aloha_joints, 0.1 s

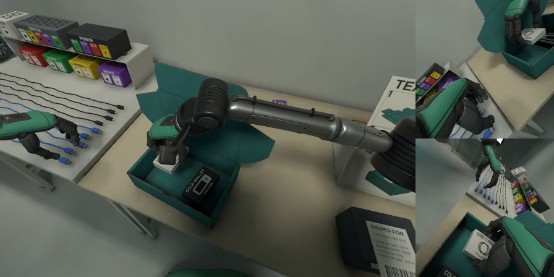R joints 75 27 -78 113 58 -63 22, 409 96 895, 1 1 -100, 46 89 2, 50, tips 15 12 125, 21 77 125, 5 77 126, -12 77 121, -27 73 109. L joints 39 106 -49 119 116 -30 -33, 426 364 903, 7 -4 -100, -82 57 -8, 35, tips 15 -22 124, 21 -72 125, 4 -72 125, -13 -73 121, -28 -74 109. Torso joints 232. Base. Head 0 42. Camera 142 0 1279, 64 0 -77, 0 -100 0
[0.677, 1.848, -0.864, 2.075, 2.027, -0.520, -0.569, 0.37, 0.015, -0.022, 0.124, 0.021, -0.072, 0.125, 0.004, -0.072, 0.125, -0.013, -0.073, 0.121, -0.028, -0.074, 0.109, 1.306, 0.464, -1.362, 1.972, 1.007, -1.106, 0.391, 0.52, 0.015, 0.012, 0.125, 0.021, 0.077, 0.125, 0.005, 0.077, 0.126, -0.012, 0.077, 0.121, -0.027, 0.073, 0.109, 0.232, 0.000, 0.000, 0.000, 0.000, 0.734]

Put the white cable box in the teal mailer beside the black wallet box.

[0.676, 1.847, -0.863, 2.075, 2.026, -0.521, -0.568, 0.36, 0.015, -0.022, 0.124, 0.021, -0.071, 0.125, 0.004, -0.072, 0.125, -0.013, -0.073, 0.121, -0.028, -0.074, 0.109, 1.277, 0.466, -1.382, 1.959, 0.974, -1.077, 0.385, 0.37, 0.014, 0.025, 0.123, 0.021, 0.070, 0.124, 0.005, 0.073, 0.125, -0.012, 0.075, 0.121, -0.027, 0.073, 0.109, 0.232, 0.000, 0.000, 0.000, 0.002, 0.734]
